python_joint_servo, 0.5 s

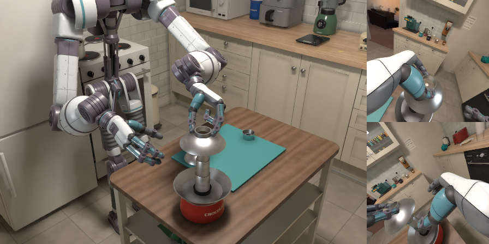R joints 23 20 10 107 36 -56 58, 760 -326 298, 55 69 -46, 78 -62 0, 100, tips 21 -3 153, 30 118 155, 6 118 155. L joints 62 10 -57 89 9 -68 111, 827 -187 332, 40 -66 -64, -86 -51 0, 31, tips 21 -22 153, 22 -90 155, 9 -56 79. Torso joints 562. Base. Camera 1543 -893 929, -66 57 -49, 66 75 -1
right.servo_j([0.395, 0.346, 0.166, 1.863, 0.633, -0.984, 1.009])
right.gripper.move(0.100)
right.move_thumb(0.021, -0.003, 0.153)
right.move_index(0.030, 0.118, 0.155)
right.move_middle(0.006, 0.118, 0.155)
left.servo_j([1.086, 0.181, -0.997, 1.560, 0.156, -1.183, 1.937])
left.gripper.move(0.031)
left.move_thumb(0.021, -0.022, 0.153)
left.move_index(0.022, -0.090, 0.155)
left.move_middle(0.009, -0.056, 0.079)
torso.move(0.562)
base.move(0.000, 0.000, 0.000)

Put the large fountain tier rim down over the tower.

right.move_thumb(0.021, -0.002, 0.153)
left.servo_j([1.013, 0.181, -1.028, 1.500, 0.080, -1.079, 1.978])
left.gripper.move(0.016)
left.move_thumb(0.022, -0.033, 0.152)
left.move_index(0.023, -0.079, 0.153)
